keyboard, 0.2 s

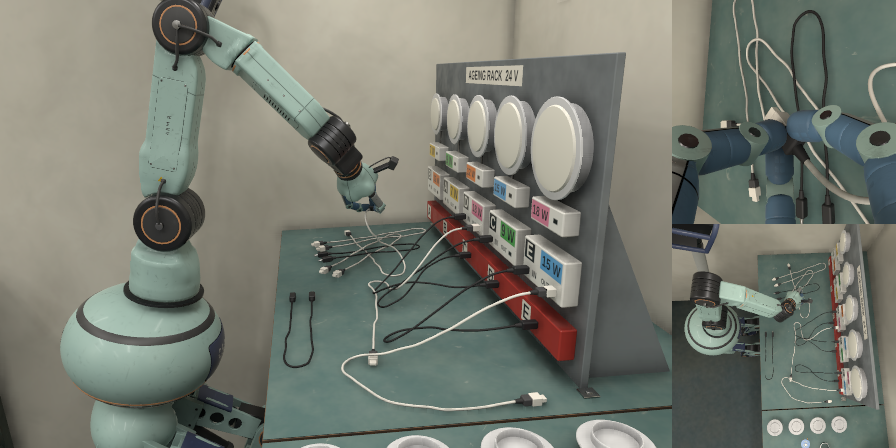R 74 310 1181, 34 70 62, -31 71 -63, 5, tips 0 -7 142, 12 4 144, -12 3 144. Base. Camera 1252, -1 29 96, 100 4 0

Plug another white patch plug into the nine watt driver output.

> d14 r8 s51 e11 l1 x5 index 0 -1 -1 middle 1 1 -1
